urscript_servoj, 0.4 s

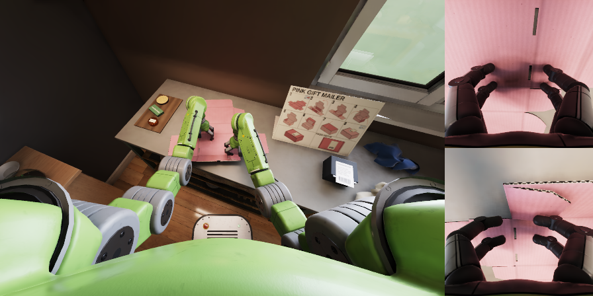R joints -16 -8 52 59 133 129 58, 484 -82 22, 0 0 -100, -3 100 0, 45, tips 18 -31 130, 18 29 130, -18 31 131, -18 -31 130. L joints -9 25 18 57 43 -123 -37, 591 115 17, 1 -1 -100, -3 100 -1, 80, tips 18 48 147, 18 -48 146, -18 -48 147, -18 48 146. Torso joints 716. Base. Head 0 60. Camera 91 -1 746, 50 0 -87, 0 -100 0
servoj([-0.2775, -0.1388, 0.8993, 1.0358, 2.3276, 2.2595, 1.0059]) # right
rq_move(164) # right
set_thumb([0.018, -0.031, 0.130]) # right
set_index([0.018, 0.029, 0.130]) # right
set_middle([-0.018, 0.031, 0.131]) # right
set_ring([-0.018, -0.031, 0.130]) # right
servoj([-0.1555, 0.4282, 0.3214, 0.9898, 0.7493, -2.1472, -0.6437]) # left
rq_move(93) # left
set_thumb([0.018, 0.048, 0.147]) # left
set_index([0.018, -0.048, 0.146]) # left
set_middle([-0.018, -0.048, 0.147]) # left
set_ring([-0.018, 0.048, 0.146]) # left
set_torso([0.716])
set_base([0.000, 0.000, 0.0000])
set_head([0.0016, 1.0490])

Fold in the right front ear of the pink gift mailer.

servoj([-0.2581, 0.0838, 0.7880, 0.8865, 2.3660, 2.2047, 1.0173]) # right
rq_move(159) # right
set_index([0.018, 0.032, 0.131]) # right
servoj([-0.1567, 0.4433, 0.2771, 0.9625, 0.7140, -2.0874, -0.6828]) # left
rq_move(98) # left
set_index([0.018, -0.045, 0.148]) # left
set_ring([-0.018, 0.040, 0.148]) # left
set_torso([0.714])
set_base([0.000, 0.000, 0.0001])
